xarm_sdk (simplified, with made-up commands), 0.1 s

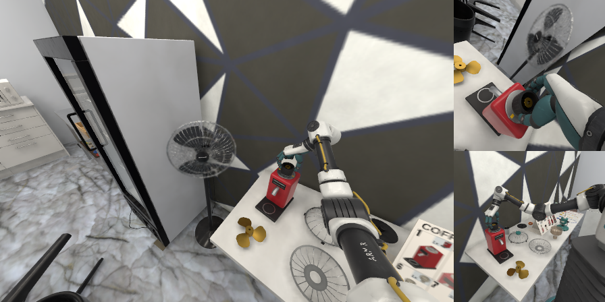R 556 -448 247, 0 -1 -100, 66 75 -1, 52, tips 15 13 124, 24 79 126, 7 81 125, -10 40 60, -21 40 54. Base. Camera 83 -27 725, 80 -20 -57, -24 -97 0
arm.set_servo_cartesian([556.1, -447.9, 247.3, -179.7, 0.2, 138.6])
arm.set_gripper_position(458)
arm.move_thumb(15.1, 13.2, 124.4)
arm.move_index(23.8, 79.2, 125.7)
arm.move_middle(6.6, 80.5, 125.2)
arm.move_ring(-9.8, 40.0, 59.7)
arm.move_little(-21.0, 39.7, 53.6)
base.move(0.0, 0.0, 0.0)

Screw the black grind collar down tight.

arm.set_servo_cartesian([556.1, -448.6, 246.3, -179.7, 0.0, 115.4])
arm.set_gripper_position(325)
arm.move_thumb(16.8, 37.4, 120.3)
arm.move_index(22.5, 67.0, 124.3)
arm.move_middle(6.2, 67.9, 122.2)
arm.move_ring(-9.9, 40.6, 57.9)
arm.move_little(-20.9, 39.6, 52.6)
